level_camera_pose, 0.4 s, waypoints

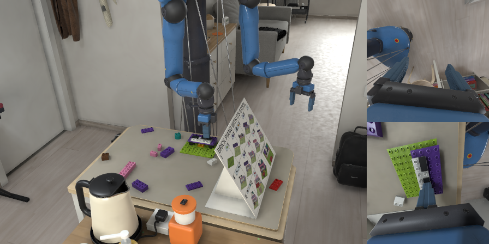R 60 866 1411, 0 100 0, 36 0 93, 0. L 552 842 1616, 1 100 0, 67 -1 -74, 94. Base. Camera 938, -3 49 87, 100 6 0
R515717603500600500536500593000 L638710654501600500567499426094 B500500500

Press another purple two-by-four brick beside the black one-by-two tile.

R515720603 L638710654501600500567499425094
